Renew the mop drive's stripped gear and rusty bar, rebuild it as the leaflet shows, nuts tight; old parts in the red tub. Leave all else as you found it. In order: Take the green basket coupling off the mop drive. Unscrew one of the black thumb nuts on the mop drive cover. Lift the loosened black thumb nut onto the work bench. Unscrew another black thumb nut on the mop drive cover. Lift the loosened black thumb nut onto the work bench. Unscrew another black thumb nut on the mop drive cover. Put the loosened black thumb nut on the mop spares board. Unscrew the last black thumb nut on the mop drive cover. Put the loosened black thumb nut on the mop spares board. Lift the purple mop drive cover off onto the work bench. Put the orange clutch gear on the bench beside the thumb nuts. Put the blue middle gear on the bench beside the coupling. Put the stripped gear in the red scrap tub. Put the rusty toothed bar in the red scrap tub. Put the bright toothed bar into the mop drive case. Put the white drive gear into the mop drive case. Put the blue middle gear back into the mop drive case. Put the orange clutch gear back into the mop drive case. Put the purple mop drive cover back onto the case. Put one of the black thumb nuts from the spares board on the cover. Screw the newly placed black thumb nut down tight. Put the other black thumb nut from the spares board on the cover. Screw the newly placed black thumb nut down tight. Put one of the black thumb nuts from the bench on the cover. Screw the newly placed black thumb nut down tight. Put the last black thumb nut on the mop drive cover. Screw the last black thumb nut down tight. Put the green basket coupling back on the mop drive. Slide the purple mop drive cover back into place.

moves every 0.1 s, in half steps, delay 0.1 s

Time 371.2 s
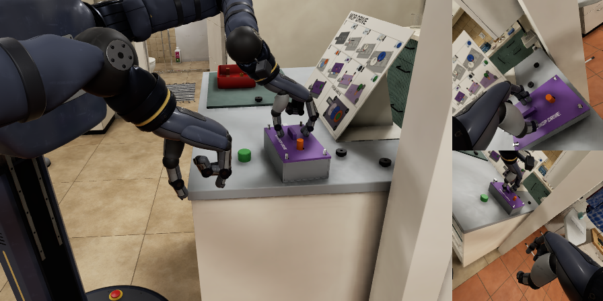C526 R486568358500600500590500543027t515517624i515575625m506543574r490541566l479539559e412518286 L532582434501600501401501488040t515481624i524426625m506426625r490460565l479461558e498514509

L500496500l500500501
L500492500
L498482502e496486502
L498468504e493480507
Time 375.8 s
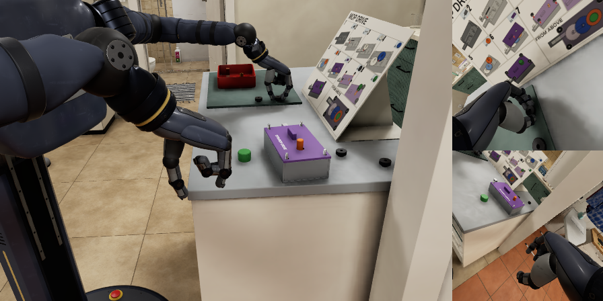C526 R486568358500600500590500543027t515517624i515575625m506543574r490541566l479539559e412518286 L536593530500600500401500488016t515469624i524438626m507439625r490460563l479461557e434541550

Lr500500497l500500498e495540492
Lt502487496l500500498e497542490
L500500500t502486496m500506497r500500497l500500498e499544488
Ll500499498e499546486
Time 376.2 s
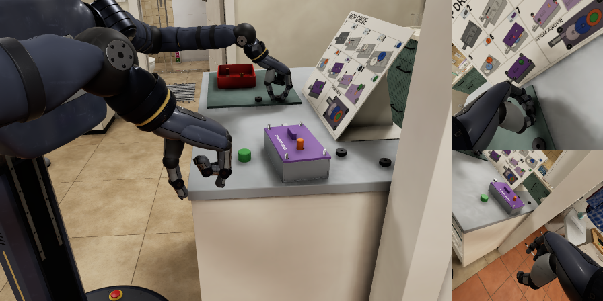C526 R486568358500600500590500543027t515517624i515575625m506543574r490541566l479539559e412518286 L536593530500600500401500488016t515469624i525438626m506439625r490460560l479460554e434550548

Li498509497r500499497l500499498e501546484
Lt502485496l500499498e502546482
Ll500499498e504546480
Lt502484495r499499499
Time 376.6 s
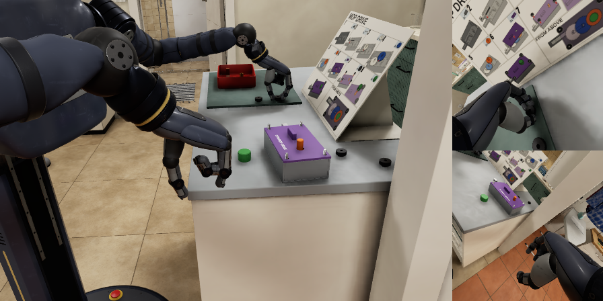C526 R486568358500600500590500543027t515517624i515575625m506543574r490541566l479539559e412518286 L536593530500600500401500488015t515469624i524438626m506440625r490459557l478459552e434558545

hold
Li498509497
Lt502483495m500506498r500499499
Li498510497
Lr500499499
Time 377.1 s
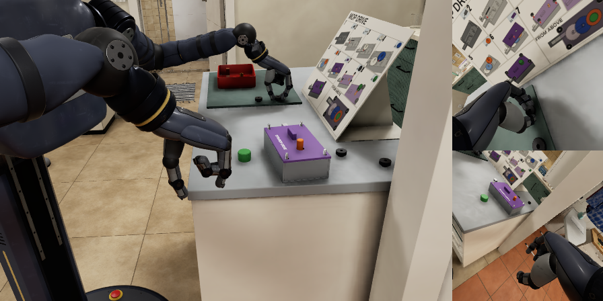C526 R486568358500600500590500543027t515517624i515575625m506543574r490541566l479539559e412518286 L536593530500600500401500488015t515469624i524438626m506439625r490458556l478458551e434561544

L500496500m500507497
L500490500t502482494e501488506
L500480500e501478510
L500466498500498500500e503476510
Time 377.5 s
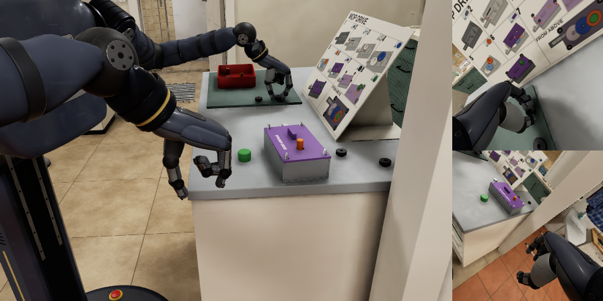C526 R486568358500600500590500543027t515517624i515575625m506543574r490541566l479539559e412518286 L536592530500600500401500488015t515469624i524438626m507439625r490457556l478458551e435559545

L499438488500486500500e517474509
L500416474500470500500e531458511
L503422442500454500500e551432514
L504442407500444500500e577400510
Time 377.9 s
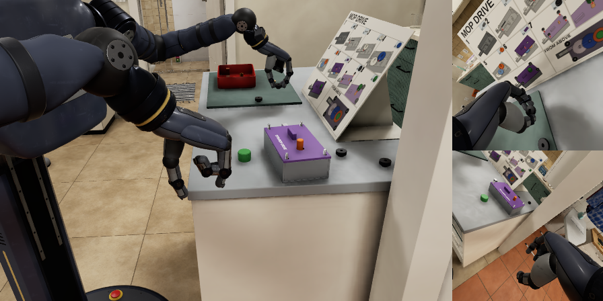C526 R486568358500600500590500543027t515517624i515575625m506543574r490541566l479539559e412518286 L536577526500600500404500472015t515469624i524438626m507439625r490457556l478458551e441549547

L505468393500438502500e598378498
L507488391500434502500
L505498391500432500500
L505500389498428500500
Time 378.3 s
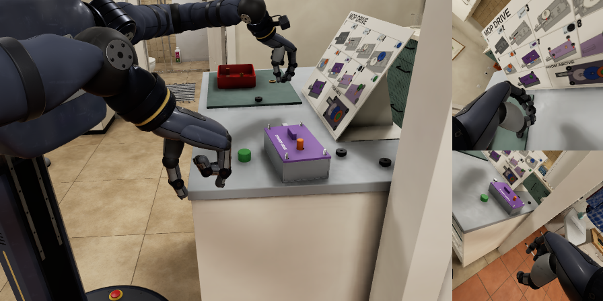C526 R486568358500600500590500543027t515517624i515575625m506543574r490541566l479539559e412518286 L537571503500600500428500431015t515469624i524438626m507439625r490457556l478458551e466520542

L506498383498426500500
L506498375500424500500
L505498371500426500500
L505500371498432500500
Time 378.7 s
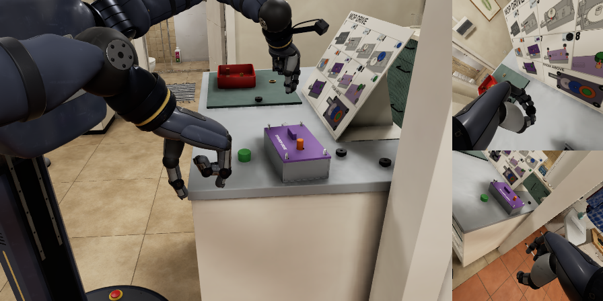C526 R486568358500600500590500543027t515517624i515575625m506543574r490541566l479539559e412518286 L537571480500600501469501405015t515469624i524438626m507439625r490457556l478458551e487504521

L506504381498442500500
L505510411498460500500e540502404
L503512442498478500500
L501512470498488498500
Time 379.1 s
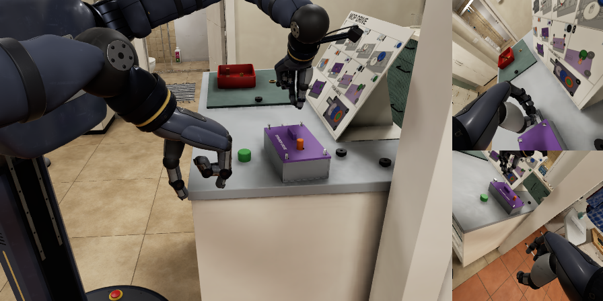C526 R486568358500600500590500543027t515517624i515575625m506543574r490541566l479539559e412518286 L538573454500600501513501401015t515469624i524438626m507439625r490457556l478458551e503503491

L501512488498494498500
L502510498498498500500
hold
L500502502
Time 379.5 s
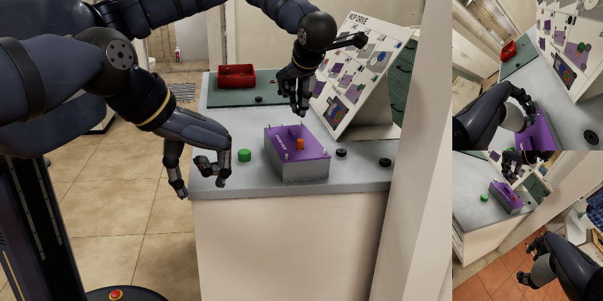C526 R486568358500600500590500543027t515517624i515575625m506543574r490541566l479539559e412518286 L539576451500600500518500402015t515469624i524438626m507439625r490457556l478458551e504504489

hold
hold
L500500500
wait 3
L500502500
L502508500
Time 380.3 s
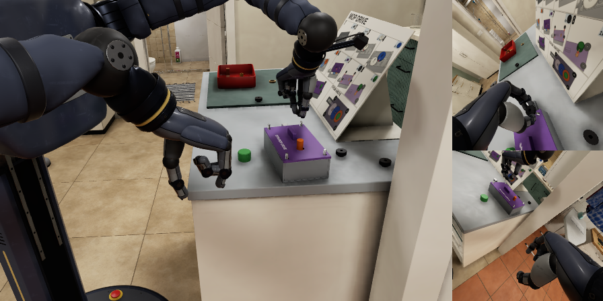C526 R486568358500600500590500543027t515517624i515575625m506543574r490541566l479539559e412518286 L539576451500600500517500402015t515469624i524438626m507439625r490457556l478458551e504504489

L504510498
L504510498
L502510500t503483495i498511496m499507497
L500510500
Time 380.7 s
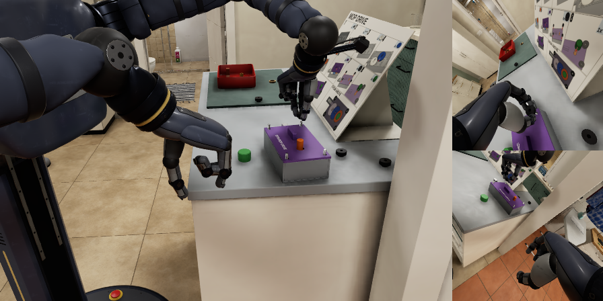C526 R486568358500600500590500543027t515517624i515575625m506543574r490541566l479539559e412518286 L539578451500600500517500402015t515469624i524438626m507439625r490457556l478458551e504505489

L498510500
L500508500
L500508500
L500508500
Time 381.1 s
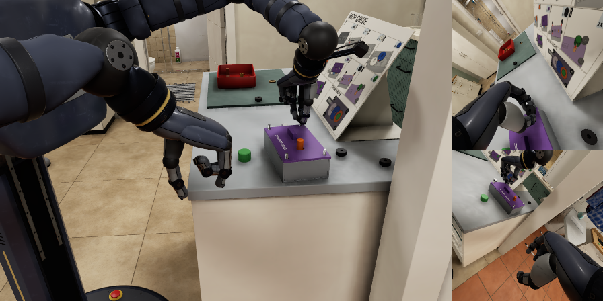C526 R486568358500600500590500543027t515517624i515575625m506543574r490541566l479539559e412518286 L539580451500600500517500402015t516469625i523438626m506440625r490457556l478458551e504506488

L500506500
hold
hold
L500500502500548500500t502481493i499511496
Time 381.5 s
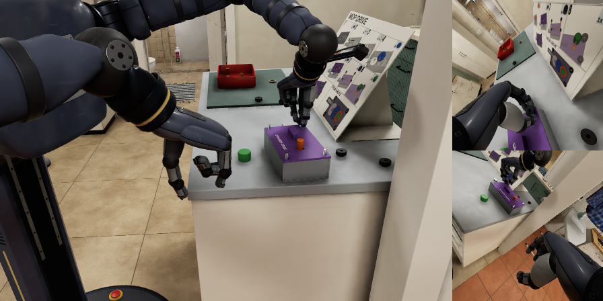C526 R486568358500600500590500543027t515517624i515575625m506543574r490541566l479539559e412518286 L539581451500600500517500402015t516469625i523438626m506440625r490457556l478458551e505507488

L500502502500596500500t502480493i499512496m500507497e483478540
L498500502500612500500
L498500500498614500500t501480493
L498502500498614500500e463520591
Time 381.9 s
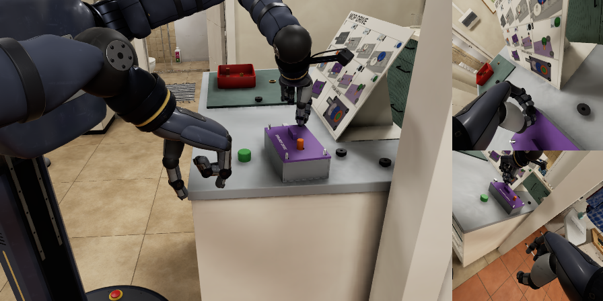C526 R486568358500600500590500543027t515517624i515575625m506543574r490541566l479539559e412518286 L539581451500600500451500413015t516469624i525438626m506440625r490457556l478458551e499504501

L498502500500612500500e455542606
L498500500500612500500
L498500500500612500500
L498500500498604500500
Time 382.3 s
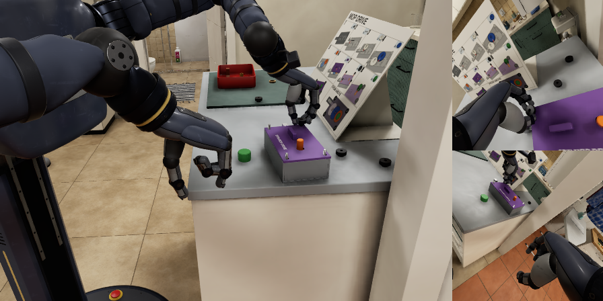C526 R486568358500600500590500543027t515517624i515575625m506543574r490541566l479539559e412518286 L539581451499600501402500481015t516469624i525438626m506440625r490457556l478458551e488512522

L498500502498596500500e445522561
L500500502498586500500
L500500502498574500500
L502500502498568500500
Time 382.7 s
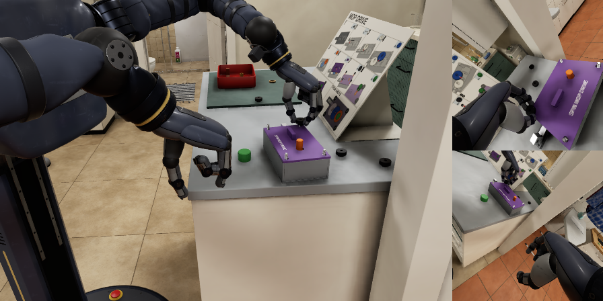C526 R486568358500600500590500543027t515517624i515575625m506543574r490541566l479539559e412518286 L539581451500600501413499549015t516468624i525438626m506440625r490457556l478458551e479516532

L502500502498566500500
L502500502498566500500e502522502
L502500502500566500500
L502500502500566500500e519526486
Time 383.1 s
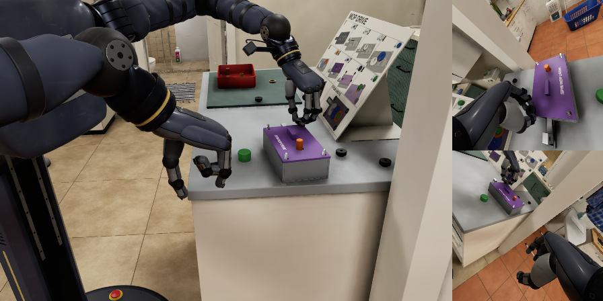C526 R486568358500600500590500543027t515517624i515575625m506543574r490541566l479539559e412517286 L539581451500600500448500585015t516468624i525438626m506440625r490457556l478458551e479519533

L502500500500574502500e528536478
Re500502500 L502500500500586502500e539540465
L502500500500596502500
L502502500500606502500
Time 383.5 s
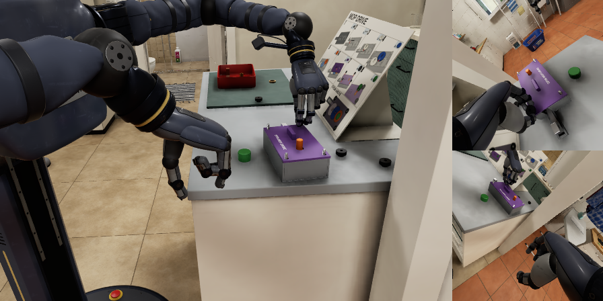C526 R486568358500600500590500543027t515517624i515575625m506543574r490541566l479539559e412518286 L540581451501600501506499600015t516468624i525438626m506440625r490457556l478458551e487526525

L500500500500594502500
L500500498500552502500
L500500498500516502500
hold
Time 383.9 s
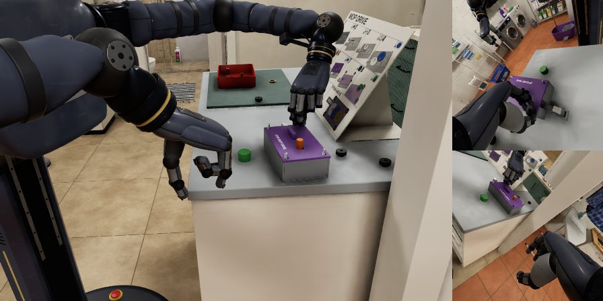C526 R486568358500600500590500543027t515517624i515575625m506543574r490541566l479539559e412518286 L540581451501600500556500583015t516469624i525438626m506440625r490457556l478458551e494528516

hold
hold
Lt500483495i497511496m500506498
Lt500493498i499505499m500502499
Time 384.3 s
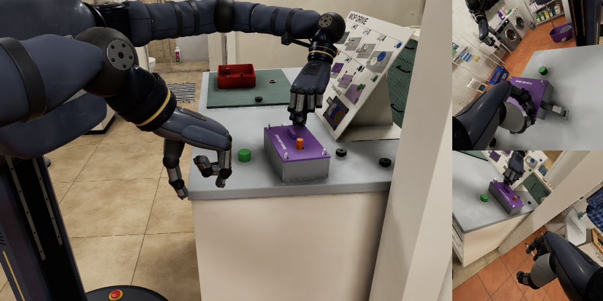C526 R486568358500600500590500543027t515517624i515575625m506543574r490541566l479539559e412518286 L540581451500600500556500583015t516469624i525438626m506440625r490457556l478458551e495528516

L500500500500496500500t500501500i500499500m500499500
L500500500500486500500t500501500i501498500m500498500
L500500502500450500500t500502500i500497500m500497500
L498500502500412500500t500503500i500496500m500496500
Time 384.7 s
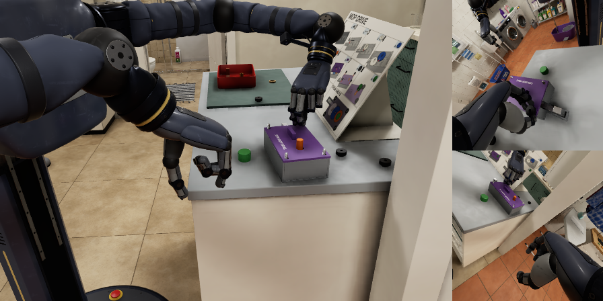C526 R486568358500600500590500543027t515517624i515575625m506543574r490541566l479539559e412518286 L540581451500600500547500588019t516471625i525437626m506438625r490457556l478458551e492528520

L496500502500400500500t500507500i500493500m500492500r500500503l500501503e443488567
L496498500500404500500i499494500r500501504
L498498498498412498500t500503500i499497500r500502507l501502506
L500500498498422498500
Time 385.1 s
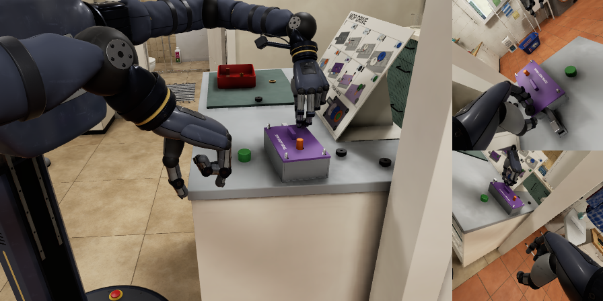C526 R486568358500600500590500543027t515517624i515575625m506543574r490541566l479539559e412518286 L539581451500600501477499597032t516477625i524430626m506431625r490458559l478459554e481526532

L500498500500426500500r500499503l500500503
L498500500500426500500r500500502l500500502
L498500500500426500500t499500500r500500502l500500502
L500498498500424500500r500501503
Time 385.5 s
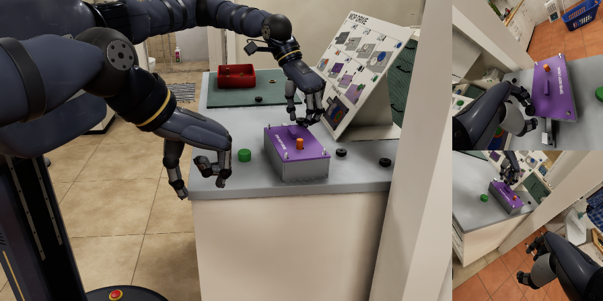C526 R486568358500600500590500543027t515517624i515575625m506543574r490541566l479539559e412518286 L539582451500600500428499570032t516477625i524430626m506430625r490459564l478460558e478525534

L502498498500418500500r500501501
L502500498500410498500r500501501
L500500500500402500500e550494450
L500500500500394500500
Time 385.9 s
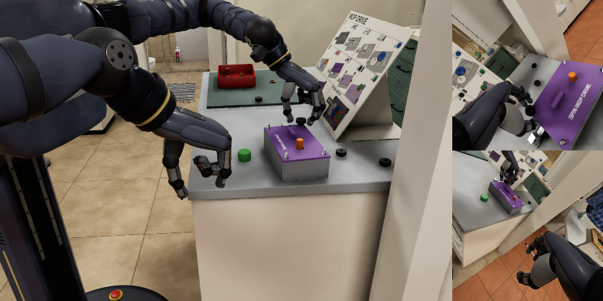C526 R486568358500600500590500543027t515517624i515575625m506543574r490541566l479539559e412518286 L539581451500600500402500521032t515477625i524430626m506430625r490460566l478461559e482526530

L502500500502390500500
L502502498502390502500e567500410
L500500498502390502500e558494407
L498502500502388504500e549476410
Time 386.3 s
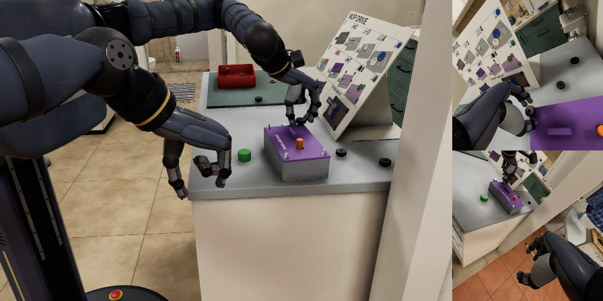C526 R486568358500600500590500543027t515517624i515575625m506543574r490541566l479539559e412518286 L540581451501600498417500444032t515477625i524430626m506430625r490460566l478461559e495525515

L498502500502388504500e539456412
L500498500502390502500e527440419
L500498500502406502500e517446434
L500496500500438502500e508464457
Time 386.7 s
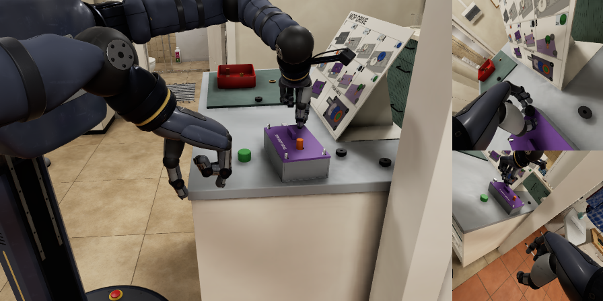C526 R486568358500600500590500543027t515517624i515575625m506543574r490541566l479539559e412518286 L540582451501600500496500400032t515477625i524430626m506430625r490460566l478461559e505514493

L500498500500468502500
hold
L500500502500498500500
Le498492500
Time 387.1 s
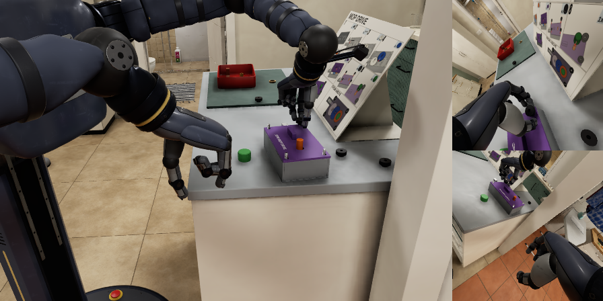C526 R486568358500600500590500543027t515517624i515575625m506543574r490541566l479539559e412518286 L540581451500600500518500402032t515477625i524430626m506430625r490460566l478461559e505512491

hold
hold
hold
Lt500494500i500506500m500504501
L500500500500502500500e500492496
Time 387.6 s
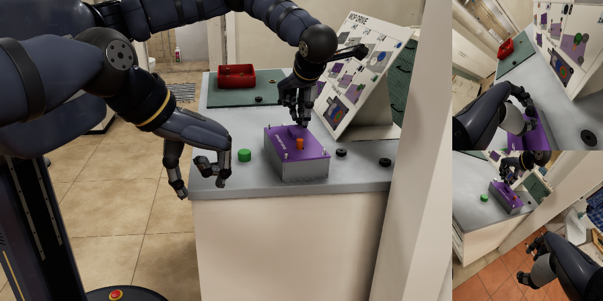C526 R486568358500600500590500543027t515517624i515575625m506543574r490541566l479539559e412518286 L540581451500600500518500402032t515477625i524430626m506430625r490460566l478461559e505511490

Li500506500m500505500e498484496
L498500500500502500500t500495500i500506500m500506500
Lt500495500i500506500m500506500
L500500500500502500500t500498500i500502500m500506500
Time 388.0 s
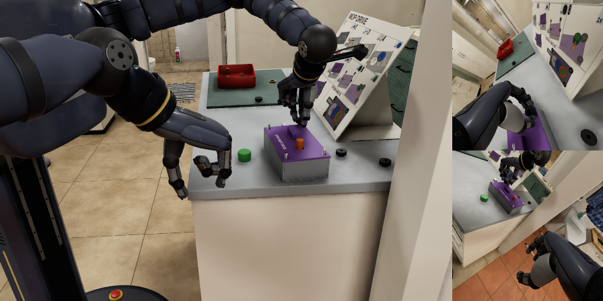C526 R486568358500600500590500543027t515517624i515575625m506543574r490541566l479539559e412518286 L539581451500600500516500401020t515471625i524437626m506436626r490460566l478461559e505509490

Lt500500499
L500500500500510500500t501491497i499506498m500504498r500500499
L500500500500548500500t501483495i498510497m500506496r500500497l501500498e491484517
L500500500500590500500
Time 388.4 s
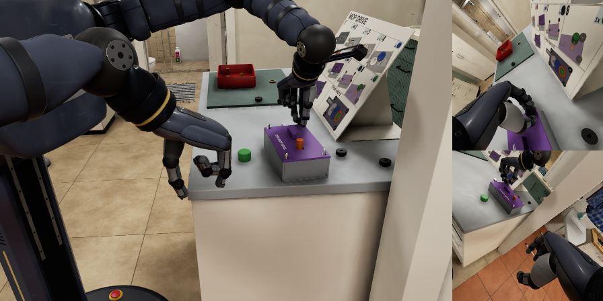C526 R486568358500600500590500543027t515517624i515575625m506543574r490541566l479539559e412518286 L540581451500600500508500400017t515470624i524439626m506439626r490460566l478461559e504508491

L498498500500610500500t501484495m500507497r500500497l501500497
L498498502500612500500t501482495i498510497r500500497
L498500502500612500500t501481494i498512496m499509496l500500498
L498500500500612500500t501480493r500500497l500500498
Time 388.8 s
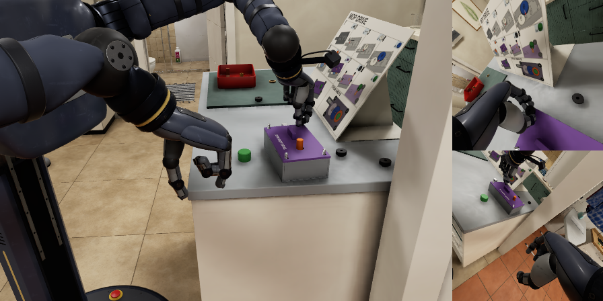C526 R486568358500600500590500543027t515517624i515575625m506543574r490541566l479539559e412518286 L539582451500600500440500420015t516469624i524439626m507439625r490460562l479460556e500506502

L498500500498612500500l500499498e441538605
L498500502498612500500m500509496r500499497l500499498
L498498504500604498500
L500498504500594498500r500499498l500499498
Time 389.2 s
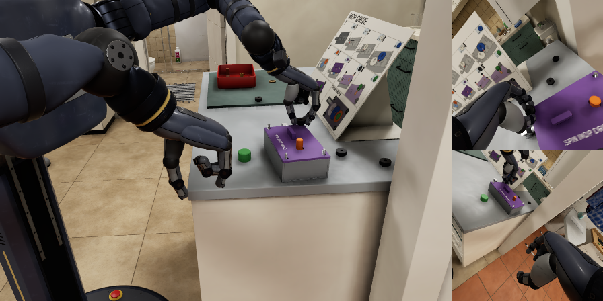C526 R486568358500600500590500543027t515517624i515575625m506543574r490541566l479539559e412518286 L539582451499600501400499503014t516468624i525439626m506439625r490460559l479459553e484514527

L502500502498586500500
L502500502498576500500
L502498502498568500500t500481494r500499499l500499499
L502498502498568500500
